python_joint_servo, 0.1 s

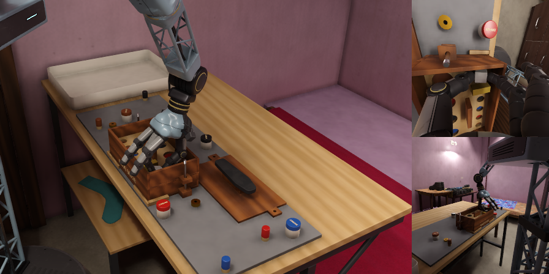R joints 16 76 38 108 106 -54 30, 539 90 108, -25 -25 -94, -68 -64 35, 26, tips 0 -25 176, 30 95 176, 0 24 178, -30 99 175. Torso joints 788. Camera 889 -1025 891, -16 85 -51, 98 20 2
arm.servo_j([0.280, 1.325, 0.663, 1.880, 1.855, -0.941, 0.520])
arm.gripper.move(0.026)
arm.move_thumb(0.000, -0.025, 0.176)
arm.move_index(0.030, 0.095, 0.176)
arm.move_middle(0.000, 0.024, 0.178)
arm.move_ring(-0.030, 0.099, 0.175)
torso.move(0.788)

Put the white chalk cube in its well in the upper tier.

arm.servo_j([0.280, 1.326, 0.662, 1.879, 1.855, -0.941, 0.520])
arm.move_thumb(0.000, -0.026, 0.176)
arm.move_middle(0.000, 0.024, 0.177)
arm.move_ring(-0.030, 0.098, 0.175)
